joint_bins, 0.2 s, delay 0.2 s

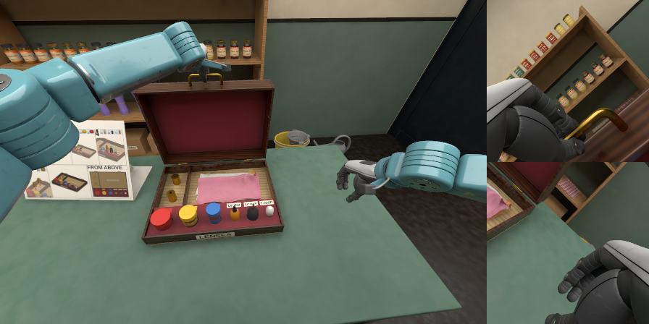R joints 87 79 -94 128 -130 61 -119, 437 -324 182, 0 0 -100, 100 0 0, 28, tips 15 25 125, 21 68 125, 4 68 125. L joints 105 6 -93 50 43 -51 63, 758 64 400, 51 1 -86, -86 -2 -51, 0, tips 17 -40 124, 24 -50 126, 4 -47 123. Torso joints 372. Base. Head -5 42. Camera 131 -7 595, 74 -6 -67, -9 -100 0

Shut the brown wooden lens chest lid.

128 128 128 128 128 128 128 74 128 128 128 128 128 128 128 128 128 128 128 128 128 128 128 128 0 128 128 128 128 128 128 128 128 128 128 117 128 128 128 128
